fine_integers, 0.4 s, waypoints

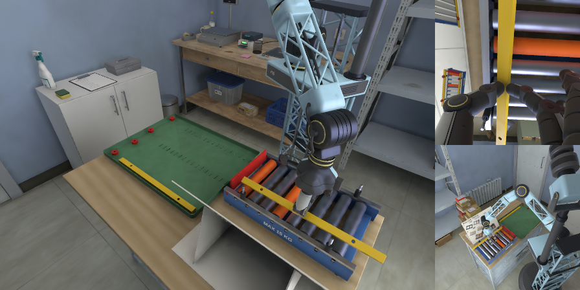R 442 583 125, 1 0 -100, -89 -46 0, 1, tips 0 -17 174, 30 97 176, 0 7 174, -30 103 173. Base. Camera 860 930 715, -30 -74 -60, -93 38 0
44157,58294,12474,-26806,16369,-92,150,0,-1741,17428,3034,9658,17590,0,739,17439,-3034,10342,17314,0,0,0

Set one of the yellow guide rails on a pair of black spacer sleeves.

44047,58555,9674,-26802,16374,-70,39,0,-1042,17128,3034,10358,17190,0,38,17039,-3034,10942,16914,-11,5,-2
